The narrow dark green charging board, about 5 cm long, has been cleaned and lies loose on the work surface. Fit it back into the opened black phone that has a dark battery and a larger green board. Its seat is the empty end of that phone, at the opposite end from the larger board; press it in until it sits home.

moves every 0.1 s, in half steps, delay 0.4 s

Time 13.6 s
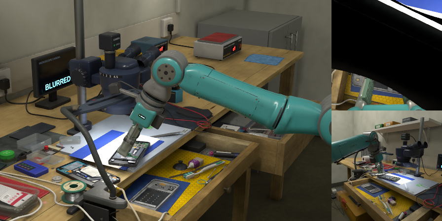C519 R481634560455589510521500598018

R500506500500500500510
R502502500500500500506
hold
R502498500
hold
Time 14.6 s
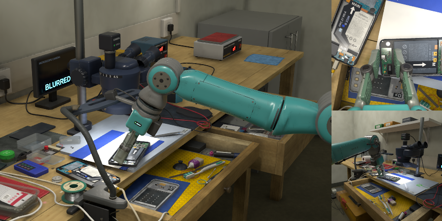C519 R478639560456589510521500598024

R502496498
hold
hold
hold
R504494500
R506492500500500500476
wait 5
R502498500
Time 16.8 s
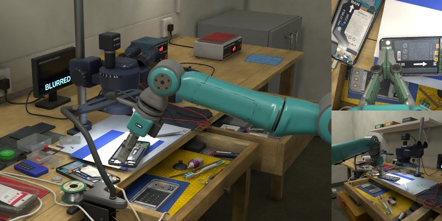C519 R479640560455589510521500598000

R504506498
R506490498500500500540
R518474494500500500540
R536460492500500500540
R558454488500500500540
R572452484500500500540
R562460486500500500540
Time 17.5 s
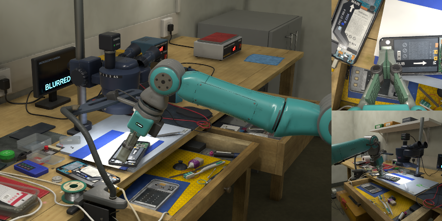C519 R480638560455589510521500598000

R542474492500500500540
R522486496500500498540
R510494498500500498540
R502496500500500500540
R502496500500500500526
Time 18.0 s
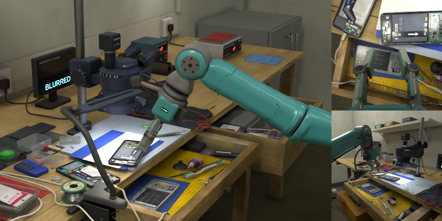C519 R495627556455589510521500598041

hold
hold
hold
hold
hold
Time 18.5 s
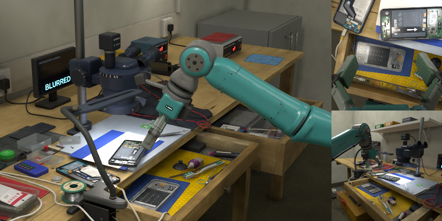C519 R496627556455589510521500598096

hold
hold
hold
hold
hold
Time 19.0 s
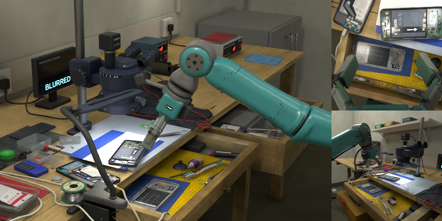C519 R496627556456589510521500598096

hold
hold
hold
hold
hold
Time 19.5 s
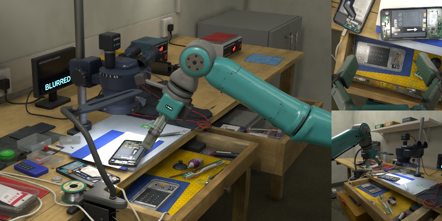C519 R496627556456589510521500598096

done
